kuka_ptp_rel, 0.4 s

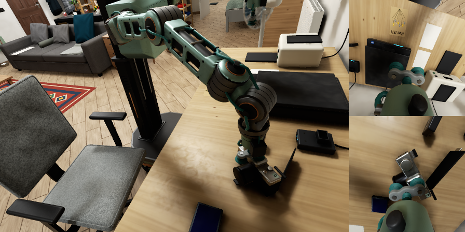R joints 105 29 -13 41 -14 -61 44, 649 -572 90, 3 2 -100, 89 46 3, 0. L joints 139 -14 33 72 27 -64 9, 581 -14 301, 0 0 -100, 0 100 0, 40. Torso joints 609. Camera 649 -949 537, -39 69 -61, 91 38 -15

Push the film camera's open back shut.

R: PTP_REL {A1 4.30, A2 -0.79, A3 -2.09, A4 3.70, A5 0.09, A6 -0.17, A7 -0.22}
L: PTP_REL {A1 0.63, A2 0.60, A3 0.40, A4 1.20, A5 0.04, A6 0.63, A7 0.10}
